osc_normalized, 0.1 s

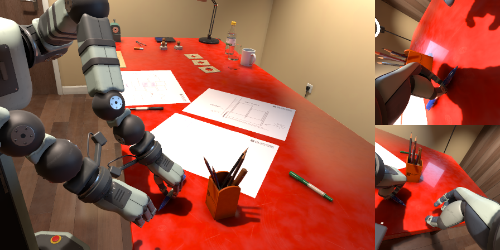R 589 2 84, -6 41 -91, 99 15 0, 17, tips 12 19 104, 13 59 105, 5 37 63, -9 34 56. L 578 136 20, -3 21 -98, -99 -14 0, 2, tips 12 -28 105, 13 -48 106, 5 -37 56, -9 -35 49. Camera 845 -316 525, -40 77 -50, 87 50 7

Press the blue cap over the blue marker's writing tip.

[0.000, 0.000, 0.000, 0.000, 0.000, 0.000, 0.59, 0.000, 0.000, 0.000, 0.000, 0.000, 0.000, 0.000, 0.000, 0.000, 0.000, 0.000, 0.000, -0.004, 0.002, -0.005, 0.000, 0.000, 0.000, 1.00, 0.000, 0.000, 0.000, 0.000, 0.000, 0.000, 0.000, 0.000, 0.000, 0.000, 0.000, 0.000]
